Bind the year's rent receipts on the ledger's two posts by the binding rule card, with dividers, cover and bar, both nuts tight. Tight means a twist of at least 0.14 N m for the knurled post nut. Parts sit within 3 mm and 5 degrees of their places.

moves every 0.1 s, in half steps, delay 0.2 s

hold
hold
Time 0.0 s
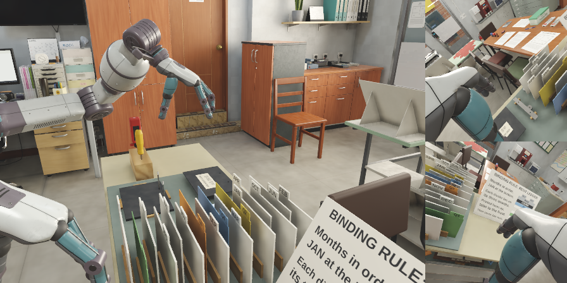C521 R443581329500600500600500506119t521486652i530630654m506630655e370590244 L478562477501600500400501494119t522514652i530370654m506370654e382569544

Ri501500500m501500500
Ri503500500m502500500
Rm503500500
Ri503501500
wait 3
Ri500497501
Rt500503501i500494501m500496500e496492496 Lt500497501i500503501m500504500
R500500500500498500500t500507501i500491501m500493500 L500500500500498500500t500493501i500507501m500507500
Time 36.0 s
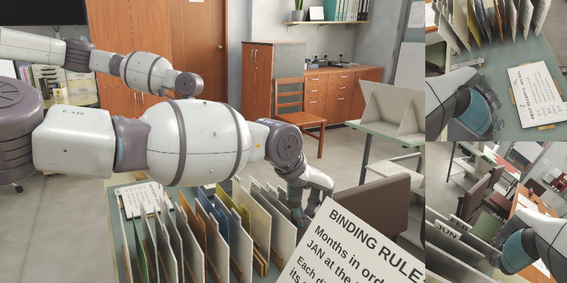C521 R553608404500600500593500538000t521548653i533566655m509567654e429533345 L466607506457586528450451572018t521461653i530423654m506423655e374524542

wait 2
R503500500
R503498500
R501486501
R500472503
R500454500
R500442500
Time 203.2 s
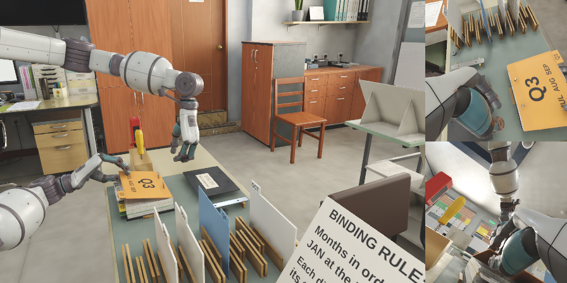C521 R419621496583544533541410516003t522544653i535567655m508567653e354609359 L466607506457586528450451572018t521461653i530423654m506423655e374523542

R487498493496500507500t500499500m501503501e497504489
R473498488496500507500i499499500
R463500484497500509500
R458498483497500509500
R458492480496500507500
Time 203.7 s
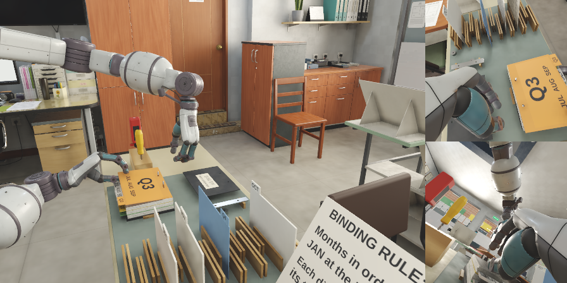C521 R416621495580550532546413519016t521539653i534575655m509575654e352610357 L466607506457586528450451572018t521461653i530423654m506423655e374524542

R461484477497500506500
R478454474501500499500t500502500e496504475
R500424470504500490500e516498471
R531410463504500490500t500501500e534492466
R553422454503500494500e538490459
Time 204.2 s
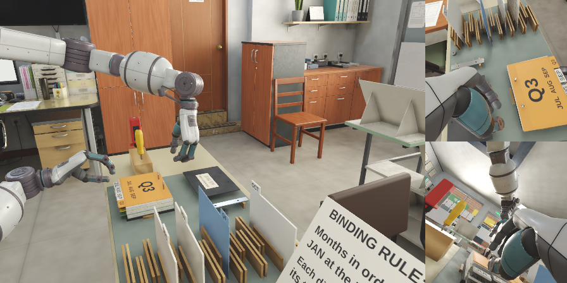C521 R406617490578555531551416520015t521540653i534575655m509575654e346612351 L465607506457586528450451572018t521461653i530423654m506423655e374524542

R573432448e545488454
R581444442e548486451
R588452440499502501500e549484450
R590456441499502504500e548480451
R591460440499500504500e549476450
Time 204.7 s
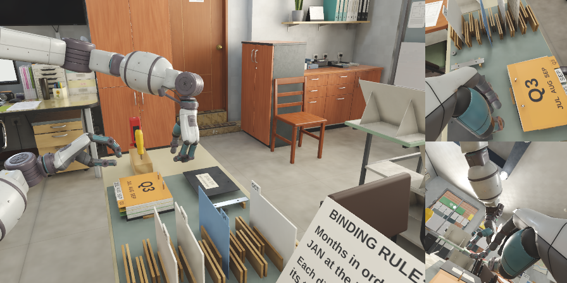C521 R420598478580550533546413519014t522541653i534575655m509575654e356610340 L465607506457586528450451572018t521461653i530423654m506423655e374524542

R591466440497500506500e548474449
R592468438497500506500e549472450
R594466440496500507500e551468451
R595470438497502509500e552464453
R594470440497502509500e552462456
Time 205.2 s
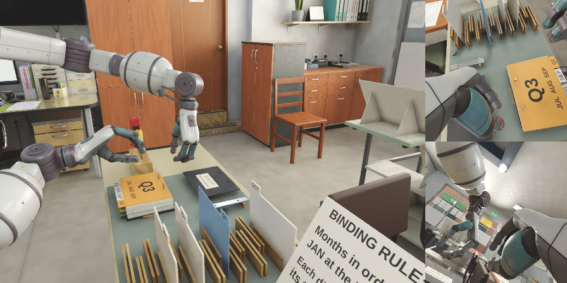C521 R443588462578554532550416521014t522541653i534575655m509575654e369604327 L465607506457586528450451572018t521461653i530423654m506423655e374524542

R595472438496500510500e553458454
R597472440493500513500e555454455
R598472441494500516500e558446458
R600476442494500519500e561440461
R601482444492500520500e562436462
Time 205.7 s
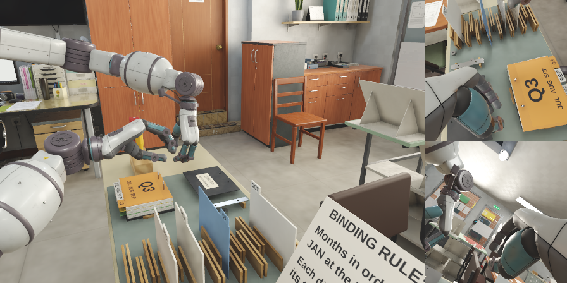C521 R467581447573562529557422524014t522541653i534575655m509575654e383593315 L465607506457586528450451572018t521461653i530423654m506423655e374524542

R604486444491500522500e564430466
R604486447490500526500e568420473
R606490448487502532500e570414480
R600498454486502536500e570412492
R595504460486500536500e565414503
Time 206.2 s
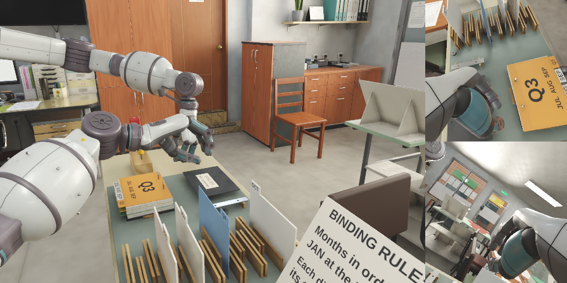C521 R493577433560576524571435529014t522541653i534575655m509575654e399576306 L466607506457586528450451572018t521461653i530423654m506423655e374523542

R586506466486500536500e560418515
R582508470487500537500e555422526
R574514473487500537500
R571516476486500536500
R567516478486500533500
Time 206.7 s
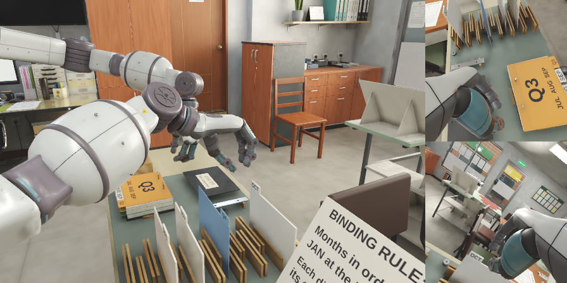C521 R516579422533593513587464535014t522541653i534575655m509575654e415555308 L466607506457586528450451571018t521461653i530423654m506423655e374523542

R563520479488500530500
R553530481491502524500
R542542484491502519500
R524550492493500510500
R508550497497500503500
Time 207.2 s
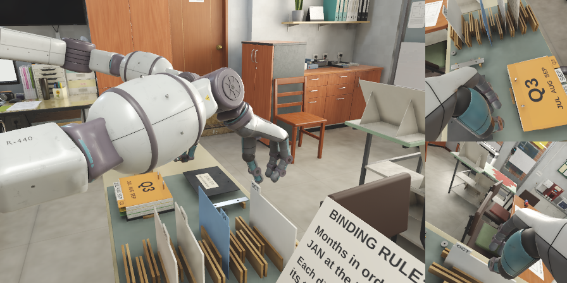C521 R531585417505600502592494538014t522541653i534575655m509575654e424542323 L466607506457586528450451572018t521461653i530423654m506423655e374523542

R500536500
hold
hold
hold
hold
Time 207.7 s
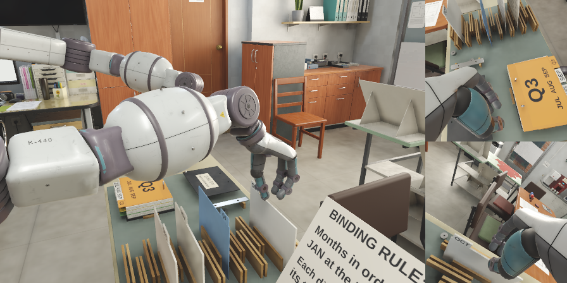C521 R534594415500600500593500537014t522541653i534575655m509575654e425543329 L466607506457586528450451572018t521461653i530423654m506423655e374523542

hold
R500516503e500500500
R499534504
R497548503
R499546501
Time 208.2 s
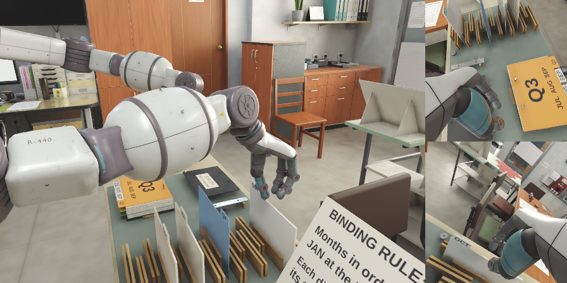C521 R534595416501600500593500537014t522541653i534575655m509575654e425542329 L466607506457586528450451572018t521461653i530423654m506423655e374523542

R500544500
R499540499
R497526500
hold
hold
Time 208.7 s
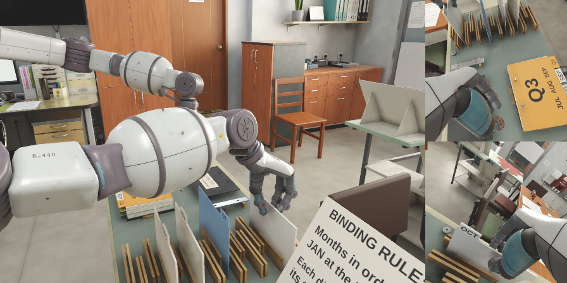C521 R534607416500600500593500537014t522541653i534575655m509575654e423547331 L466607506457586528450451572018t521461653i530423654m506423655e374524542

R500500500
Rt500501500i500498500m500498500
Rt500504500i500495500m500495500
Ri500495500
Rt500504500i500494500m500495500
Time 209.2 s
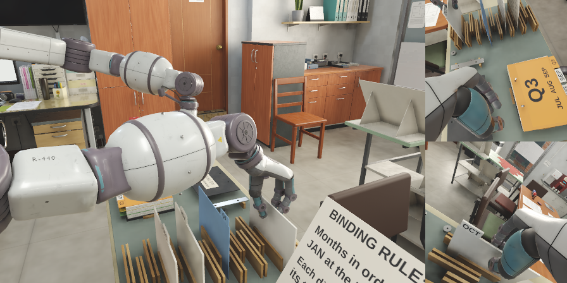C521 R534608416500600500593500537013t522541653i534574655m509574655e423548331 L465607506457586528450451572018t521461653i530423654m506423655e374524542

Rt500504500i500494500m500495500
Rt500504500i500494500m500495500
Rt499500500i500498500m500498500
R501502501t501509497i499495498m500496498
Rt502519493i497491496m499492495
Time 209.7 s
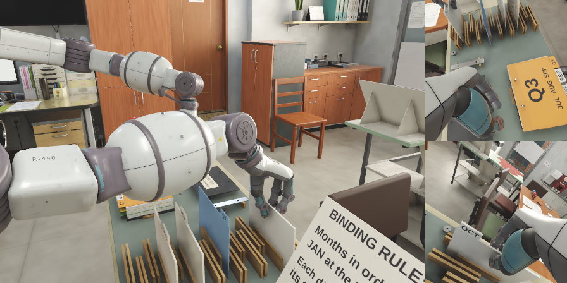C521 R534608416501600500593500537001t522545654i534567656m509567655e423548331 L466607506457586528450451572018t521461653i530423654m506423655e374523542

Rt503527489i497487494m499489493
hold
Ri497487494m499489494
R500496500
R500486500t503525490
R501472499
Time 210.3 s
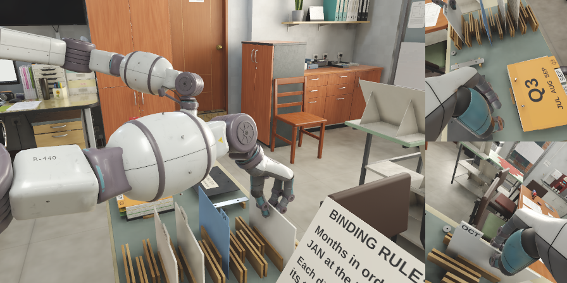C521 R534608416501600500593500537000t522548653i533566655m510566654e423548331 L466607506457586528450451572018t521461653i530423654m506423655e374524542

R501456499
R499442501
R497430509e512468490
R496424513e514464494
R491416524e514462502
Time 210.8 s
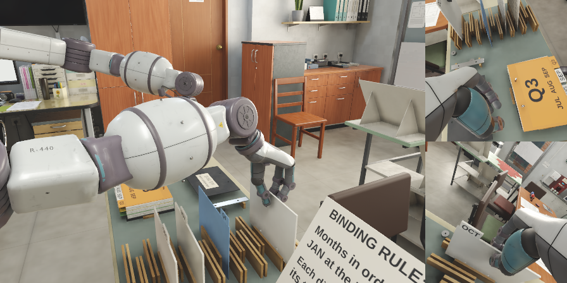C521 R534598416501600500593499537000t522548653i533566654m510566654e424545330 L466607506457586528450451572018t521461653i530423654m506423655e374523542

R487408534e513462509
R485400543e515456516
R482400543e515456519
R476400546501500499500e513458515
R464410545503500494500
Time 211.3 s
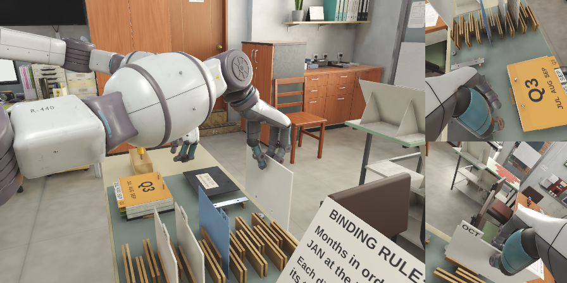C521 R531575424501600500593499537000t522548653i533566654m510566654e428535330 L466607506457586528450451572018t521461653i530423654m506423655e374523542

R435440541505500486500
R406474533510500477500
R389502528513500471500
R385510524513500468500e466566433
R383520523513498468500e462566443
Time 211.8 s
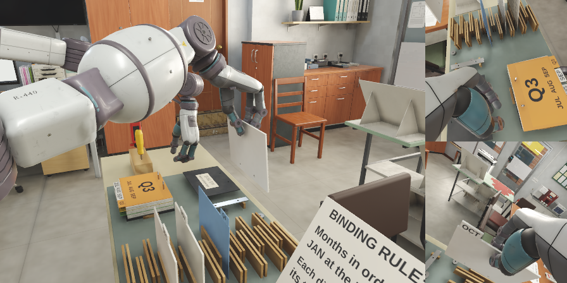C521 R516560434513599505592486537000t522548653i533566654m510566654e428534326 L465607506456586528450451572018t521461653i530423654m506423655e374524542

R383526523513498468500e459572453
R383532523513498468500e455580466
R385530524513500468500e451582476
R386534523513500468500e447582484
R386536526513500466500e443584494
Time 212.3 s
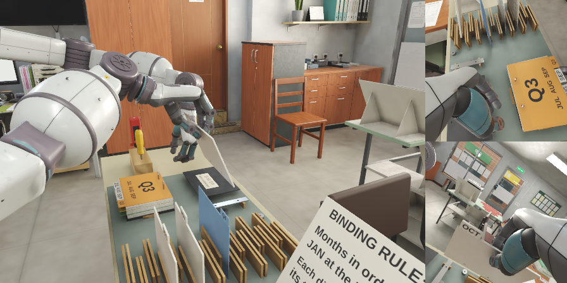C521 R488564440541590516583456534000t521548653i533566654m510566654e418552313 L465607506457586528450451572018t521461653i530423654m506423655e374524542

R389542528513500466500e438586500
R391546532514498464500e434586507
R394550535514498464500e431584513
R398558536513500463500e430582520
R407562542514500461500e432574527
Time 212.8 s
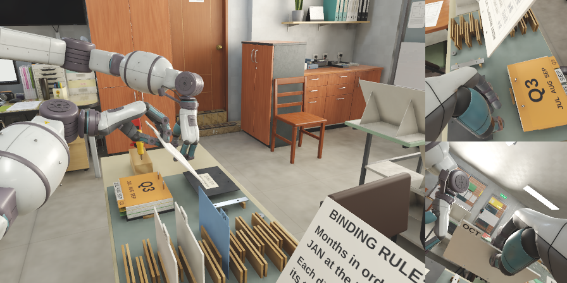C521 R461572447566571527566429526000t521548652i533566654m510566654e403573311 L466607506457586528450451572018t521461653i530423654m506423655e374523542

R415566544514500461500e436564531
R422570545514498464500e443556538
R430572547513498466500e452548543
R440570548511498467500e462538550
R447564549512498470500e470530556
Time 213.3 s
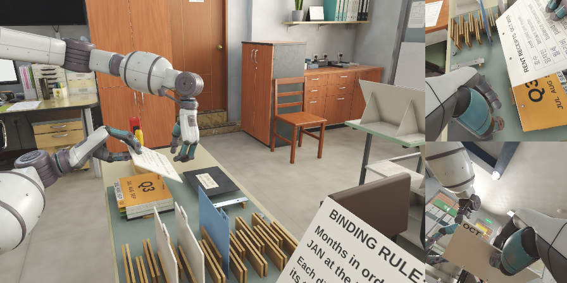C521 R440587458584543534540410516000t521548652i533566654m510566654e387590318 L465607506457586528450451572018t521461653i530423654m506423655e374523542

R455560546509498473500e475522559
R464558545508498474500e481518562
R475556545508498477500e486512566
R483554547508498477500
R489548544506498479500
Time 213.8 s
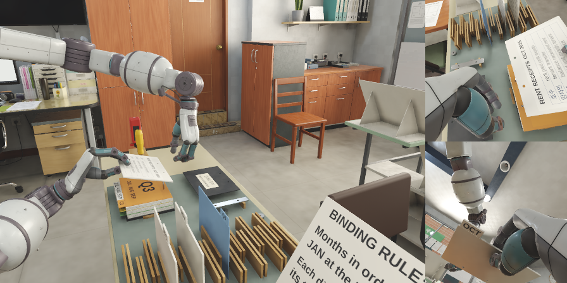C521 R428601470591517537515401507000t521548652i533566654m510566654e379598332 L466607506457586528450451572018t521461653i530423654m506423655e374523542

R489542539505500483500
R492526523503500491500
R496508510
hold
hold
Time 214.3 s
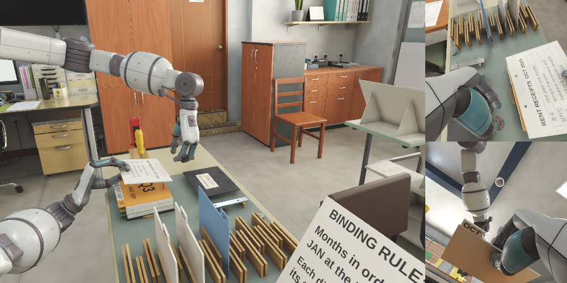C521 R426611479593502538501400503000t521548652i533566654m510566654e376600348 L466607506457586528450451572018t521461653i530423654m506423655e374524542

hold
hold
R501512501500502506500
R501524501500504508500
R500520500502502507500
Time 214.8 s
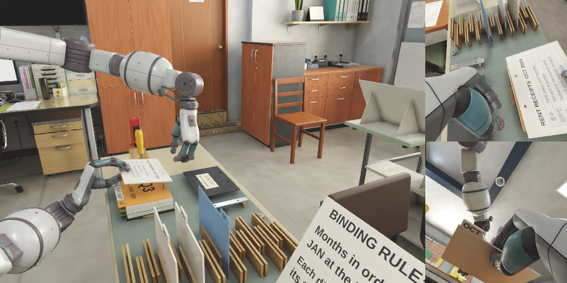C521 R426611478593503538502400503000t521548652i533566654m510566654e376600348 L466607506457586528450451572018t521461653i530423654m506423655e374523542

hold
hold
hold
R497504500
R497506500
R497508500
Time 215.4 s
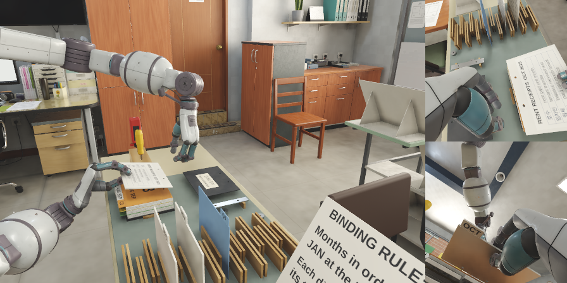C521 R426614478593506537506400502000t521548652i533566654m510566654e374601349 L466607506457586528450451572018t521461653i530423654m506423655e374523542

R500510500
R500514500
R500514500
hold
hold
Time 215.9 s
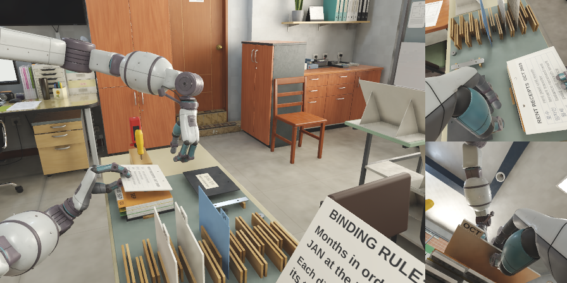C521 R426617478593506537506400502000t521548652i533566654m510566654e373601350 L466607506457586528450451572018t521461653i530423654m506423655e374523542

hold
R500500500499502504500
R500502500496502510500
R500502500494500516500t504525490i498487495m498488494
R503504500491500522500
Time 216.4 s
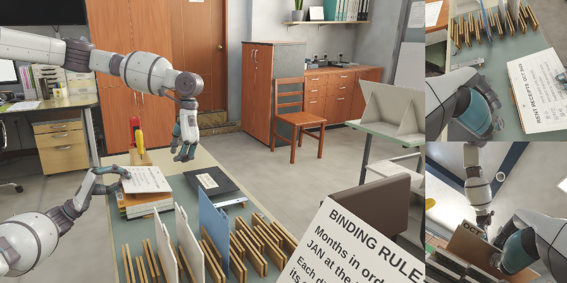C521 R426618478593507536507400502000t521548652i533566654m510566654e372602350 L466607506457586528450451572018t521461653i530423654m506423655e374523542

R503504500490500526500e501502476
R503506500487500529500
R503506500487500526500
R501506501492500520500
R501504501495500512500
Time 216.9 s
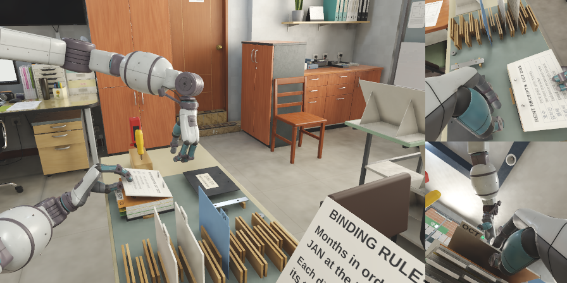C521 R426620479589528535526404511000t522548653i534566655m509566654e372603345 L466607506457586528450451572018t521461653i530423654m506423655e374523542

hold
hold
hold
R501500499500500503500t503520492i498491496m499492496
R501500499500500506500t501507498i499497499m500497499
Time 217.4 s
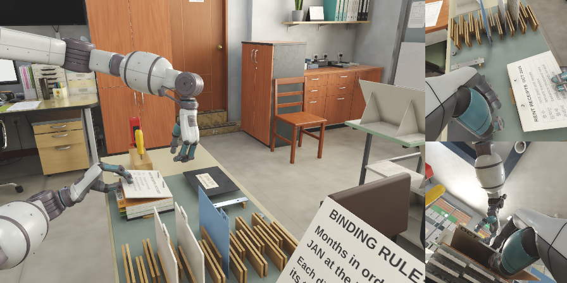C521 R426621479586538533535407515000t522547653i534566655m509566654e370603343 L465607506457586528450451572018t521461653i530423654m506423655e374524542

R501498501499500507500t500499500i500501500m500501500
R500498500496500507500
R500498500496500507500i500501500m500501500
R500498500497500506500t500500499i500501500m500501500
R500498500497498506500t500498500i500503500m500503500
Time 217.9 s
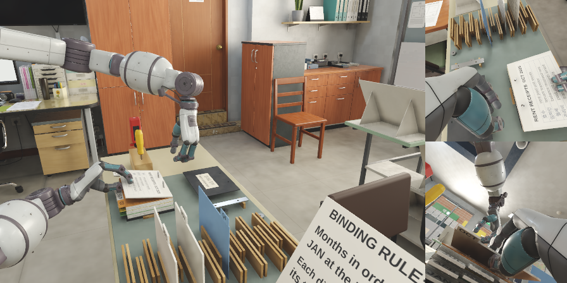C521 R426621479585542533539409516003t522544653i534567655m509567654e370603342 L465607506457586528450451572018t521461653i530423654m506423655e374523542

R500498500499498507500t500495499i501510500m500508500
R499498499499500507500t500495500i500508500
R491498497497500506500t500496500i499505500
R478498491497500506500t499498500
R466498487497500509500e488506483
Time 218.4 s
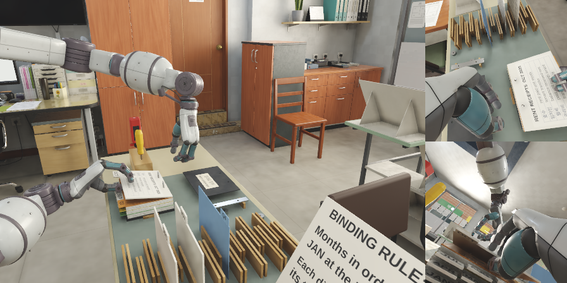C521 R426621479582547533544412518015t522539653i535575655m509574654e370604341 L466607506457586528450451572018t521461653i530423654m506423655e374523542

R458500483497500509500i500499500e485508481
R458496480496500507500e484508479
R461484477497500506500t500501500e484508477
R469464474t500503501e492504473
R490436469501500496500e509494470
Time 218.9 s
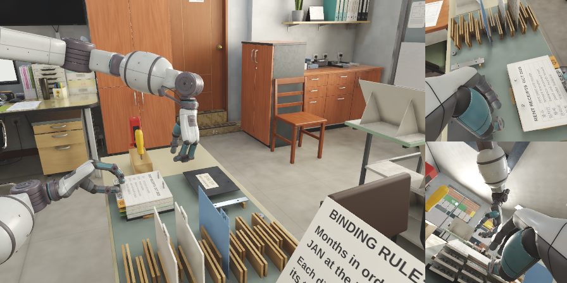C521 R418621475578553532549415520018t521537653i534575655m509575654e366605337 L465607506457586528450451572018t521461653i530423654m506423655e374524542

R513416463504500490500t500503500e526486464
R539412449504502490500e535476451
R553426434e536474435
R562436424e538468424
R565444418500500503500e535464418
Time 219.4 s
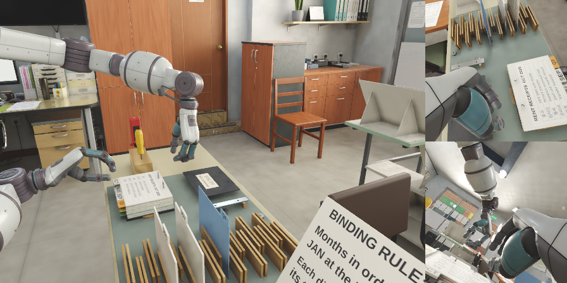C521 R417604466580550532547414519014t521541653i534575655m509575654e370603327 L465607506457586528450451572018t521461653i530423654m506423655e374523542

R568452415499500504500e532460415
R569454414497500506500e531456414
R569460414496500507500e528454414
R570460412497500509500e527450415
R572462411496502510500e525444417
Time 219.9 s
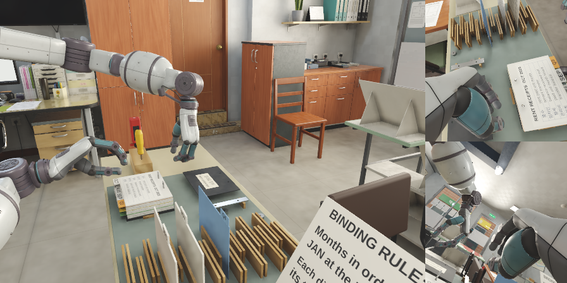C521 R433590445579553532549415520014t521541653i534575655m509575654e379594307 L466607506457586528450451572018t521461653i530423654m506423655e374523542

R572466411495502512500e522438417
R572468411493500513500e522432420
R573468412494500516500e521428421
R574472411491502522500e523422426
R577474414490502526500e526412428
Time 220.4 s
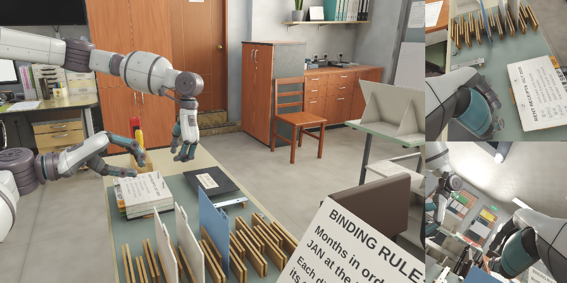C521 R451581423573561530557421523014t521541653i534575655m509575654e385578285 L466606506457586528450451572018t521461653i530423654m506423655e374523542

R577482414488500530500e529404434
R576490418487500534500e529402442
R569494428484500537500e531406458
R563498438484500537500e533412473
R555508450486502539500e535424486
